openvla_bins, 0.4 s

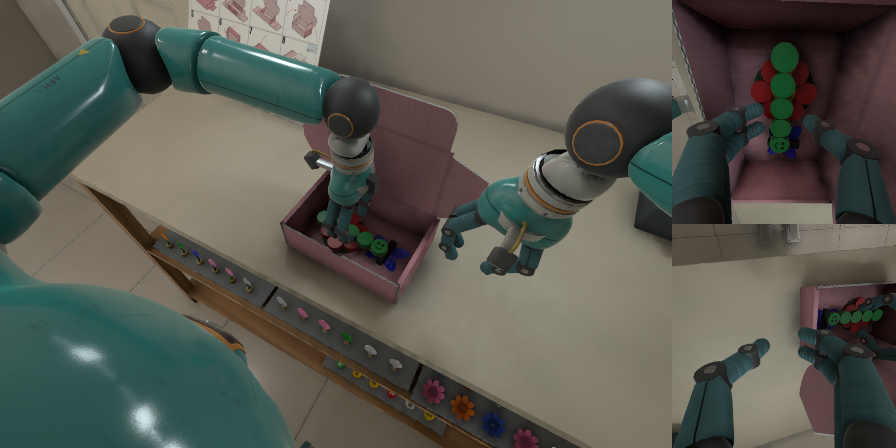R 183 42 463, -14 48 87, -83 -54 17, 31, tips 0 -25 146, 12 23 147, -12 23 147. L 31 -6 615, 5 57 82, 56 -69 45, 44, tips 0 31 146, 12 -30 147, -12 -30 146. Base. Camera 1320, -4 -58 -81

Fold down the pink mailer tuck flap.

128 128 128 128 128 128 64 128 128 128 128 128 128 128 128 128 125 101 87 125 102 92 89 128 128 128 128 128 128 128 128 128 128 128 128
